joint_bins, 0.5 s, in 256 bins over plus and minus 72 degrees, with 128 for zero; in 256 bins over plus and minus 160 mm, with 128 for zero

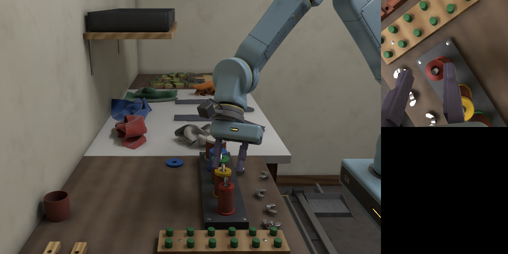R joints -3 31 11 109 41 33 74, 570 194 126, 22 51 -83, 92 -39 0, 39. Torso joints 468. Base. Camera 635 910 444, -1 -95 -32, -100 1 0

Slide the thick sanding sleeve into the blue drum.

127 127 127 127 126 130 130 138 128 128 128 128
